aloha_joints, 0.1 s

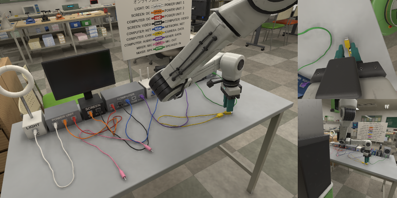R joints -47 43 117 118 -40 -90 35, 523 -191 841, -3 -6 -100, -90 43 0, 25. Torso joints 552. Base. Camera 38 461 1371, 76 -37 -53, -48 -88 -7
[-0.826, 0.756, 2.050, 2.060, -0.695, -1.576, 0.603, 0.27, 0.552, 0.000, 0.000, 0.000]

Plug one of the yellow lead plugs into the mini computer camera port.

[-0.774, 0.732, 2.056, 2.015, -0.634, -1.603, 0.576, 0.24, 0.552, 0.000, 0.000, 0.000]
